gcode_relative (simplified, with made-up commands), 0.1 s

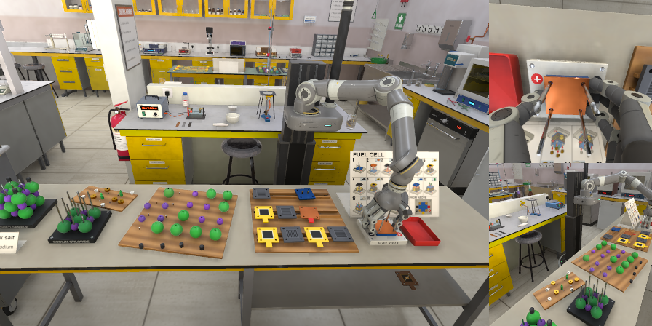R 680 202 48, 0 -2 -100, 2 -100 2, 99, tips 0 -58 176, 30 41 178, 0 64 178, -30 41 178. Base. Camera 1484 -381 775, -87 3 -49, 1 100 3

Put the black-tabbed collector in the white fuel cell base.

G91 G1 X0.0 Y0.0 Z0.0 A0.0 B0.0 C0.0 S104.0
M100 (thumb) 0.0 -1.8 0.0
M100 (index) 0.0 1.7 0.1
M100 (middle) 0.0 1.8 0.0
M100 (ring) 0.0 1.7 0.1
